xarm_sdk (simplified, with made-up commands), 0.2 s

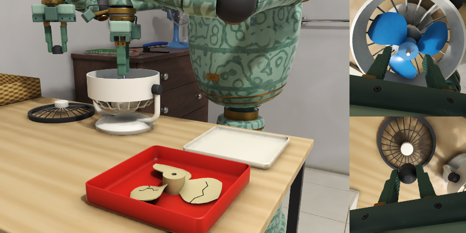R 584 -198 950, -1 0 -100, -84 55 0, 28. L 501 30 906, 1 -1 -100, -63 -78 0, 54. Base. Camera 969 819 1031, -61 -75 -27, -78 63 0
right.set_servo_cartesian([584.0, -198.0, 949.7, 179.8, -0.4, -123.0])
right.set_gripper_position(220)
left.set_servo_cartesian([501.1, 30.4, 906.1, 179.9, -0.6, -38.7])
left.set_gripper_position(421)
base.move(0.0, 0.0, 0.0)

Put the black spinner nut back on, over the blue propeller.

right.set_servo_cartesian([583.8, -198.1, 949.8, 179.8, -0.4, -123.0])
right.set_gripper_position(152)
left.set_servo_cartesian([493.7, 47.1, 932.4, 179.8, -3.9, -41.0])
